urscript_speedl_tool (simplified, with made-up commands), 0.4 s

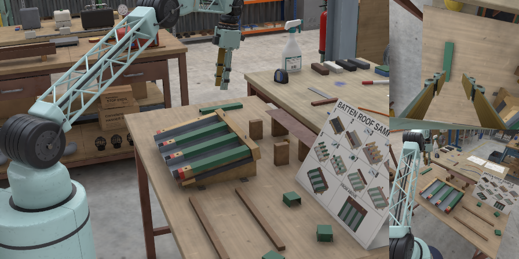R 81 678 2157, -16 99 -7, 30 -2 -95, 55. Base. Camera 816, -2 38 92, 100 6 0

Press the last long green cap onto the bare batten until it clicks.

speedl(in_tool([0.052, -0.075, 0.138, 0.00, -0.02, -0.01]), a=5)
rq_move(175)
set_base([0.000, 0.000, 0.000])
